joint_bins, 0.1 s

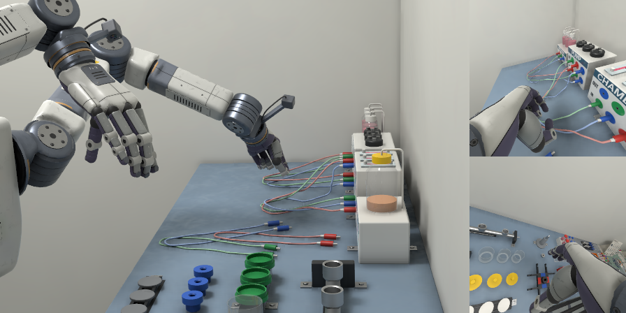R joints 124 8 -79 95 -92 101 -93, 444 76 345, 0 0 -100, 100 0 0, 96, tips 15 -12 123, 21 106 124, 4 106 125, -13 107 122, -28 104 102. L joints 45 125 -74 100 63 -60 135, 212 802 110, 34 27 -90, 62 -79 0, 6, tips 17 -32 107, 18 -62 108, 6 -43 74, -10 -41 66, -21 -39 59. Torso joints 625. Base. Camera 1240 -638 614, -61 75 -25, 78 62 -5

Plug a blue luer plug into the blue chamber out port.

128 128 128 128 128 128 128 255 128 128 128 128 128 128 128 128 128 128 128 128 128 128 128 128 130 125 141 124 120 145 15 128 128 128 128 128 128 128 128 128 128 128 128 128 128 128 128 128 128 128
